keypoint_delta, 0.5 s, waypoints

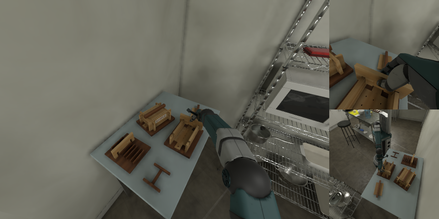R 189 625 608, -38 89 24, 56 1 83, 7, tips 14 33 124, 21 54 125, 4 56 125. Base. Head 65 41. Camera 1609, 0 66 75, 100 0 0

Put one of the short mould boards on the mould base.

R499501500504501505496500493t501515495i499490496m501495498 B500500500
